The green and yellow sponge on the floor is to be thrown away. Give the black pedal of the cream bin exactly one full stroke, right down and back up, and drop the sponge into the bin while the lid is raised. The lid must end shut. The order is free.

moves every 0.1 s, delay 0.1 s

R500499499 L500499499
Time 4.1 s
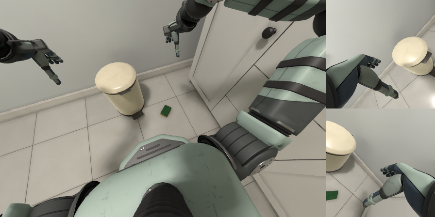C564 R508576358500600499463501593080t513490603i518589604m503590605r489590602e575523304 L413568318500600499536499407080t513510603i518411604m503411605r489410602e397519234

Lt506497501i500497499m500499500
Lt531478501i501492497m500492499r500497499
Lt549452489i503479488m500481496r499490496
Lt544430472i504473481m500470487r497477487
Lt511424460i504477481m500471483r496474483
Lt489444468i502486486m500484489r497483488
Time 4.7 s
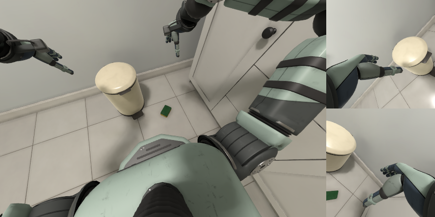C564 R508576358500600499463501593080t513490603i518589604m503590605r489590602e575522304 L413568317500600499536499407065t561471596i520393595m503392601r488400598e397519234

Li501495494m500492493r498491493
Lt488488492m500495496r499495495
Lt492495498
R500505500 L502506499m500498497
R500514499 L505515498
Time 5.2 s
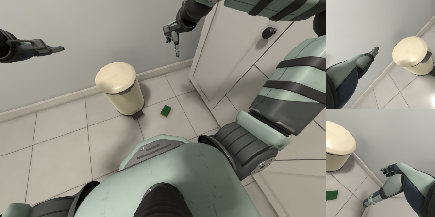C564 R508576358500600499463501593080t513490603i518589604m503590605r489590602e575522304 L413568317500600499536499407024t549414563i522382585m503371586r485379583e397519233

R499526500499499500500 L509527497499500500500
R498535501498497500500 L512536495498501499500
R498541502498495499500 L513543493497501498500m500501500
R497545502497493499500 L513547491496501498500
R497547502497492499500 L513550491496501498500m500497496
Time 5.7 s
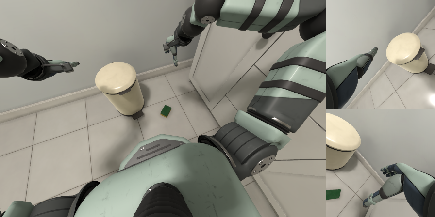C564 R507591358501600497460503591080t513490603i518589604m503590605r489590602e576528308 L418584315501600496535496406022t547413563i522382585m503374589r485379582e394523237

R497548502497491499500 L513551492496501498500e493517520
R497547501497490499500 L513551492496502497500e494519522
R497547501497490499500 L513550493495502498500e496519525
R498548500498490499500 L514550494496502498500
R499548498499490499500e497527515 L514551495496502498500m500501500
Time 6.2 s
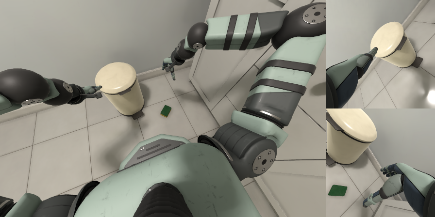C564 R505617359504600491445510583080t513490603i518589604m503590605r489590602e575539317 L425611311505599488532487406022t547413563i522382585m503374589r485379582e391531247

R499547496499490499500e498527513 L515551497497502499500m500497496
R499546496499490500500e496527512 L516550498498502499500
R499547495500490500500 L517550499499502499500
R500547493501490501500 L518549500499503500500
R500547492502490501500 L519549500
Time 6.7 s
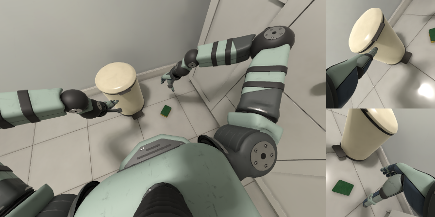C564 R505644357508599490430512571080t513490603i518589604m503590605r489590602e573553324 L434639309507598482528481406022t546413563i522382585m503374589r485379582e394545264

R501547492502490502500 L520549500500503500500m500501500
R500547492502491502500 L521548501501503500500e516542526
R500547492503491502500 L522547501502503501500
R500547492503491503500 L523548500503502501500m500495494
R501547492503492504500 L523548500503502501500
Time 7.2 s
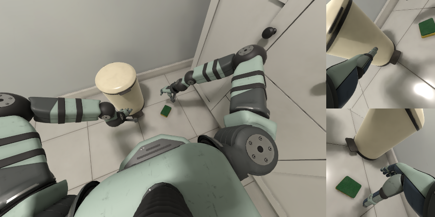C564 R505670353506600495418508557080t513490603i518589604m503590605r489590602e570568328 L445666309505598482523481405021t546413563i522382585m503377592r485379582e403564279

R501544493503493504500e494537500 L521545500502502501500
R500540494502494503500e494536498 L518541501502502501500
R500534496502496502500 L514536502502502500500
R500527497501498502500 L509530502502501500500m500501500
R499520498 L504522502m500498497
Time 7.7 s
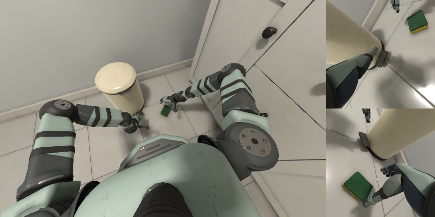C564 R505693350501600500412501547080t513490603i518589604m503590605r489590602e566586328 L456689309503599485520485403022t546413563i522382585m503374589r485379582e415584286

R500514499 L501515502
R500508500 L500508502
hold
hold
hold
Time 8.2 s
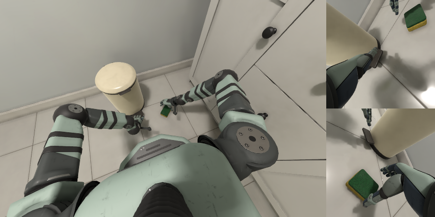C564 R505700349500600500412500547080t513490603i518589604m503590605r489590602e563592327 L457697310503599486520486403022t546413563i522382585m503374590r485379582e418590286

hold
hold
R500498500
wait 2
R500500500
R499507499501499500500
R498516498 L500499500
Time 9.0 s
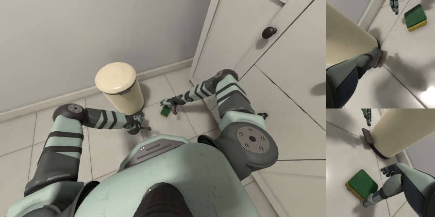C564 R505700349500600500412500547080t513490603i518589604m503590605r489590602e563592327 L457697311503599486520486403022t546413563i522382585m503374590r485379582e418590286

R499524498500499499500
R499526499500499499500
R499524499
R500520499
R500515500
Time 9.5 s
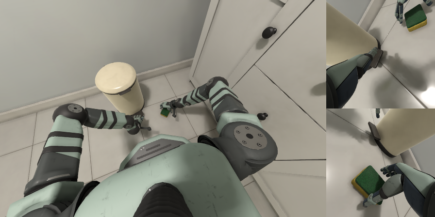C564 R504712349501600500411500545080t513490603i518589604m503590605r489590602e557602325 L457697311503599486520486403022t546413563i522382585m503374590r485379582e418590286

R500510500
R500504500
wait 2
Rt500502501i500498501m500498500r500498500
Rt500505501i500495501m500495500r500495500
Rt500508501i500492501m500492500r500492500
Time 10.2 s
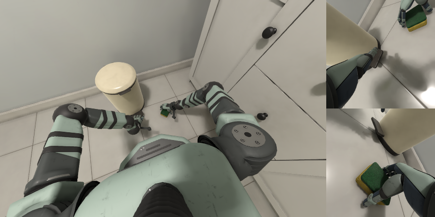C564 R504717349500600500411500545080t513491604i518588605m503589605r489589602e555606323 L457697311503599486520486403022t546413563i522382585m503374590r485379582e418590286

Rt500510500i500490500m500490500r500490500
Rt500511500i500490500m500489500r500489500
Rm500493500r500494500
Rt500512501i500494501m500496500r500494500
Rt501529497i500484499m500492499r500494500
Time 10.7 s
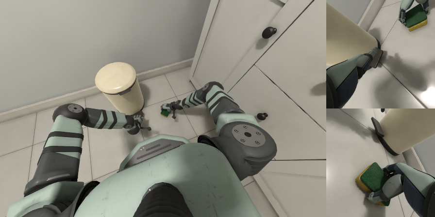C564 R504717349500600500411500545060t513503604i518575605m503576605r490576602e555606323 L457697311503599486520486403022t546413563i522382585m503374590r485379582e418590286

Rt503543489i499475497m500487498
Rt504542486i499474495m500485498r500494500
R500498500t503531488i500478495m500485498r500492500
R499489500t501516495i500484497m500488499r500490500
R498478500500501500500t499506499i500489498m500492499r500488500
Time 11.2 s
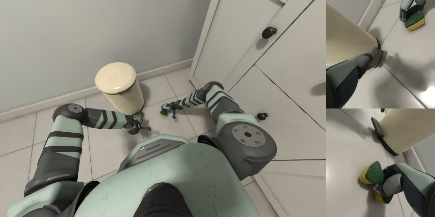C564 R504716349501600500411500545019t515530601i517561605m503564604r489569602e555606323 L457697311503599486520486403022t546413563i522382585m503374590r485379582e418590286

R494467501501502501500t499502500i500492499m500494500r500487500e513475508
R492459502501503501500t499502500i501494499m500496500r500489500e515471508 L499500500
R488452503501504501500t499503500i501495500m500497500e514466508 L497504503
R486449502500505501500t499504500i500496500m500498500r500496499 L494509507
R485448502500506501500t499505499i500497500r501496499 L493515511
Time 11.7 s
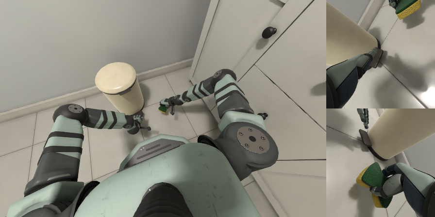C564 R500695350499600502413498550030t514518605i518561605m503561605r489559603e562592328 L456698312503599486520486403022t546413563i522382585m503374590r485379582e418590286

R484447503501506502500t499505499 L491519513
R484448503501505502500t499506499m500498499r500497499 L493520510
R484448503501505501500t499507499i500497499r500497499e505472500 L496517506
R484448503501506501500t499507499 L498515501
R484448502501506501500m500499500 L499513500e503513496
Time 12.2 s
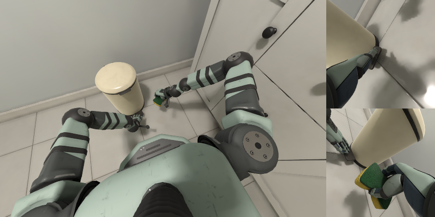C564 R491667352496600504419495559035t514513605i518562606m503561605r489559603e566574329 L453708317503599486520486403022t546413563i522382585m503374590r485379582e420596285

R484448502501505501500r500498499 L500512499m500497496e503513496
R483449503500505501500t499508499 L500514498i500497497m501499498e504513496
R483449503500504501500 L499517497m501503503
R484450502501504501500r500498499 L499519497i501498497m502503503
R486453502501503501500 L499520498m502504504
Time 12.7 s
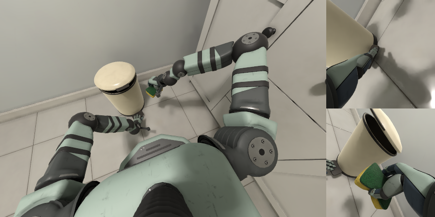C564 R482640354494600505425492566037t513512605i518562605m503562606r489560603e564558329 L453713317502600491520491402026t546413563i522379582m503368582r485378581e422602284

R487458502500502500500r500499500 L499519498m502504504
R489465502 L499518497i501500498m502505504
R491472502500501500500t499508500 L499516497m502505505r500501502
R494479501 L499513498i500502500
R495486500 L499509498i500501500m502506506r500503504
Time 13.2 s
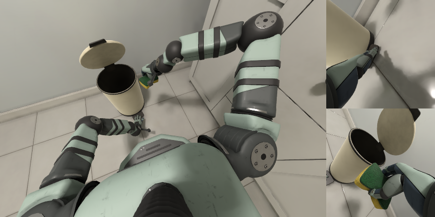C564 R477621355494600506427491568038t513512605i518562605m503562606r489562603e560545325 L453719317501600492520492402028t546413563i523379579m503366578r485376579e425607282

R498493500 L499507498i500498497m502507507
Li500500501m502508508r500504504
R500499500 Li500501502m501508510
Li500501502m501509511
Li500499499m501509512r499504505
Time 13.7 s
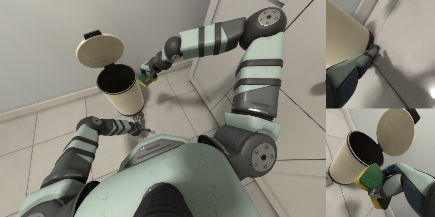C564 R476618355494600506427491568038t513511605i518562605m503562606r489562603e559543325 L453720317501600492520492402027t546413563i523378579m504367578r486376579e425608282

Li500499500m501510512
R499501500 Li500500501m501510513r499504505
Li499503504m501511513r499505506
Li500502503m501511514r499506506
Lm501512514
Li500501501r499506506
hold
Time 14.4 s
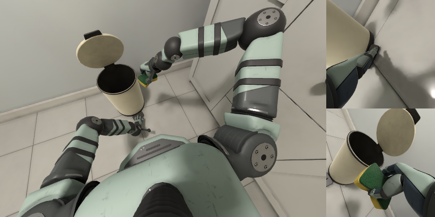C564 R476618355494600506427491568038t513511605i518562605m503562606r489562603e559543325 L453720317501600493520493402027t546413563i523379581m504367580r485378581e425608282

R495500501e497504502 Lm501512514
R486502503 Lm501513514r499506506
R475503505501500500500 Li500501501m501514515
R466501508502500501500 Lm502515516r500506507
R459501510502500501500 Lm502516516
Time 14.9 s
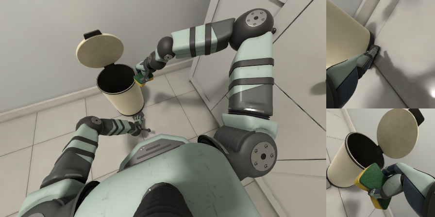C564 R468619357494600507427490568038t513511605i518562605m503562606r489562603e553544326 L453719318501600494520493402026t546413563i523380581m503368582r485379582e425608282

R455502511502500502500 Lm502517517
R453504511502500502500 L500508495r499505505
R453506511502500503500 Lm501517517
R455508510502499503500 Lm501517517
R460509510502500502500 Lm501517516r499503503
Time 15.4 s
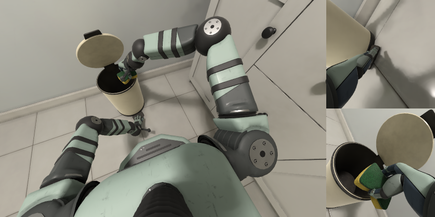C564 R444621363490599510428486568038t513511605i518562605m503562606r489562603e531548327 L453719318501600494520494402026t546413563i523380582m504369583r485380583e425607282

R466510508501500502500e469520496
R473511507 Lm501518516
R481511505 Lm501517516r500502502
R487508503501500501500 Lm501518516
R493505502 Lm502519517
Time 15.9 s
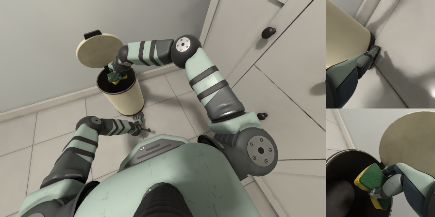C564 R429627367488599511428483567038t513511605i518562605m503562606r489562603e515557324 L453719318501600494520494402025t546413563i523380582m504369584r485380583e425607282

hold
Lm502520517r499501502
Lr499501501
Lm501521518
R500500500t499506500i500499501m501500500r501500500 Lm501521518
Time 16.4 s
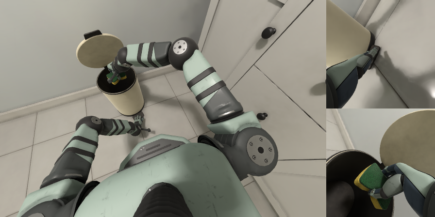C564 R427628368487598512428482567038t513511605i518562605m503562606r489562603e513558324 L453719318501600494520494402025t546413563i523380582m504370584r485379584e425607282

Rt499495501i500510502m500511501r500511501 Lm501521518r499500500
Rt499483499i500519500m500523500r501519500 Lm501522518r500500499
Rt500481497i500520498m500523499r500521499 Lr500500499
Rt500483496i500519496m500519498r501519497 Lr500500498
Rt500491498i500511498m500508499r500512498 Lm501522518r499500498
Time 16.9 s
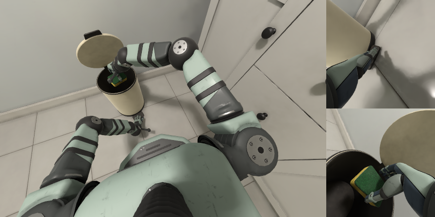C564 R427628368487598512428482567076t512494604i518582606m503585606r489582603e513558324 L453719318501600494521494402025t546413563i523380582m504371584r485380584e425607282

Rt500497499i500504499r500506499 Lm501522518r499499497
Rr500501500 Lm501522519r499499497
Lm501523519r499499496
Lr499499495
Lr500499495
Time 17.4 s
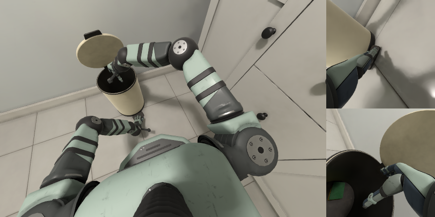C564 R427628368487598512428482567080t513489603i517587605m503590606r490590602e513558324 L453719318501600494521494402025t546413563i523380582m504370584r485379583e425607282

Lr500499498
Lr501499501
Lm501524519r501500503
Lm501524520
R504498499 Lm501525520r500500501
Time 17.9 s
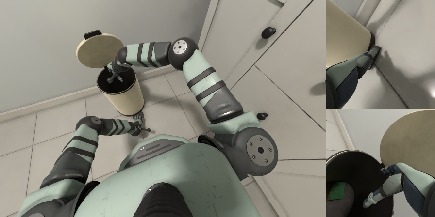C564 R427628368487598512428482567080t512489603i517587605m503590606r490590602e513558324 L453719318501600494521494402025t546413563i523380582m504370585r485378581e425607282

R512493497
R523490495499500499500
R534491492498500498500
R542493490498500498500 L500508494m501526520
R546494489498501498500 L500506494
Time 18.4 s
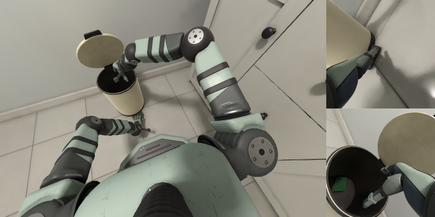C564 R439624365489599511428484567080t512489603i518587605m503590606r490590602e522553326 L453719318501600494521494402025t546413563i523380582m504370585r485378582e425607282

R548494488497501497500e544488504 L500504494
R549493488497500497500 L501502494
R547493489498500498500 L501501494m500524518
R543494489498500498500 L501499494
R536495490 L501497493
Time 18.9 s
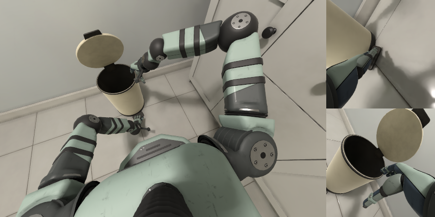C564 R465620358492599507428489568080t512489603i518588605m503590606r490590602e546545327 L453717318502600492520492402022t546413563i523380582m504375590r485378582e424605282

R530496492499500498500 L501496494m500517512
R523496494 L501495496m500513509
R515497496 L500493497m499508505
R509499498 L500492498m499507504
R504499499 L500491499m499498499
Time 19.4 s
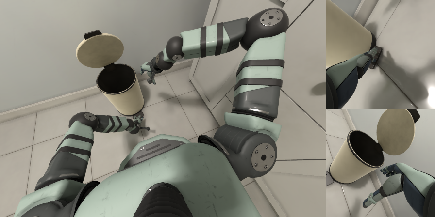C564 R478618354494600506428492569080t512489603i518588605m503590606r490590602e560543324 L453713316502599488520487403015t546413563i523380582m504390601r485378582e422602283

L500492500m500495497
L500492500m500492495
L500492500m500493495
L500491500m500493495
L500488500m500494495
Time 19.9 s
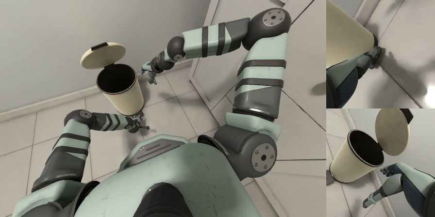C564 R478618354494600506428492568080t512489603i518588605m503590606r490590602e562543324 L453709316503599487520486403019t546413563i523380582m504383597r485378582e421598284

L500482500m500492492
L500478500m500492492
L501477500m500494493
L500481499
L500486500e493492499
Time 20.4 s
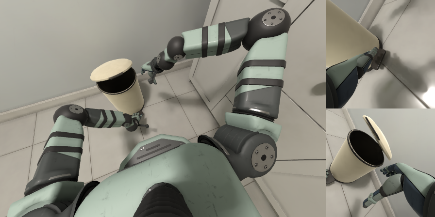C564 R478618354494600506428492568080t512489603i518588605m503590606r490590602e561543324 L453699316503599487520486403024t546413563i523380582m504372587r485378582e418591285

L500491500m500499499
hold
hold
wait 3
L501500500
hold
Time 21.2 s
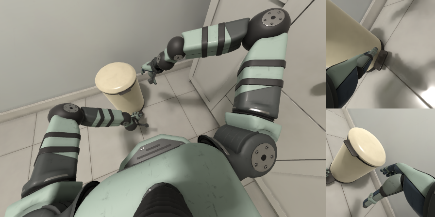C564 R478618354494600506428492568080t512489603i518588605m503590606r490590602e561543324 L453696316503599486520486403024t546413563i523380582m504371585r485378582e416588285

hold
L500500499
hold
Lt501500500
Lt509507503i499503504m500502502r500501501
Lt519528517i498511511m500511510r501505505
Lt512553532i496524519m500520515r502514512
Lt484572538i496525518m500527516r503522515
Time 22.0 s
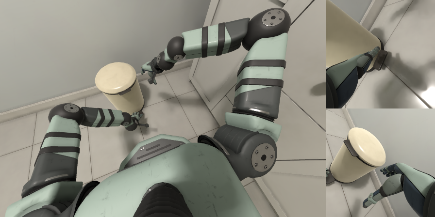C564 R478618354494600506428492568080t512489603i518588605m503590606r490590602e561543324 L453696316503599486520486403029t555420567i522383586m504374588r485379583e416588285

Lt452575527i497518511m500524511r503524514
Lt456548513i499511505m500518506
Lt469527500m500512502r501511505
Lt488512497
Lt493507498i500499500
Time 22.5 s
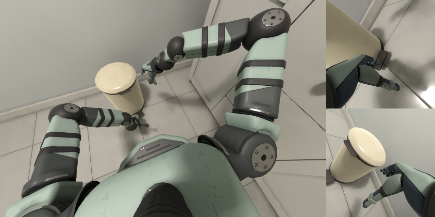C564 R478618354494600506428492568080t512489603i518588605m503590606r490590602e561543324 L453696316503599486520486403080t520504605i518412604m504407605r489407601e416589285

hold
hold
hold
hold
hold
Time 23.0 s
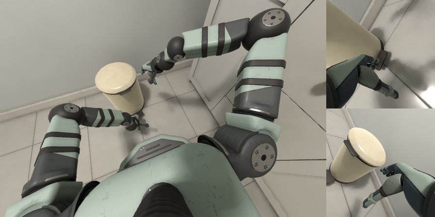C564 R478618354494600506428492568080t512489603i518588605m503590606r490590602e561543324 L453696316503599486520486403080t513511603i518411604m504410605r489410602e416588285

hold
hold
hold
hold
hold
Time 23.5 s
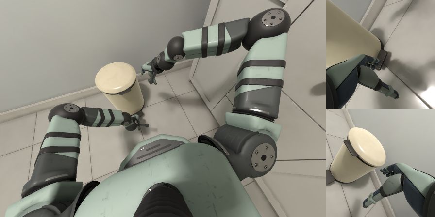C564 R478618354494600506428492568080t512489603i518588605m503590606r490590602e561543324 L453696316503599486520486403080t513511603i518411604m504410605r489410602e416588285

done
